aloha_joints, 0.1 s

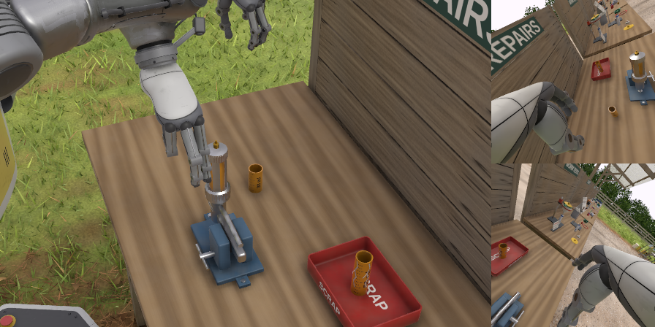R joints 142 42 -113 98 -66 95 -53, 500 -68 352, 0 0 -100, 46 -89 0, 104, tips 9 -10 133, 26 112 135, 7 113 135, -11 44 71. L joints 56 94 -30 121 101 -70 17, 560 370 311, 0 0 -100, -87 50 0, 48, tips 13 -19 134, 25 -83 136, 7 -83 135, -11 -43 71. Torso joints 594. Base. Camera 639 -883 1036, -4 76 -65, 100 6 0
[0.985, 1.645, -0.518, 2.106, 1.759, -1.214, 0.303, 0.46, 0.013, -0.019, 0.134, 0.025, -0.083, 0.136, 0.007, -0.083, 0.135, -0.011, -0.043, 0.071, 2.478, 0.733, -1.969, 1.713, -1.154, 1.653, -0.923, 1.00, 0.009, -0.010, 0.133, 0.026, 0.112, 0.135, 0.007, 0.113, 0.135, -0.011, 0.044, 0.071, 0.594, 0.000, 0.000, 0.000]

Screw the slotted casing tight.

done
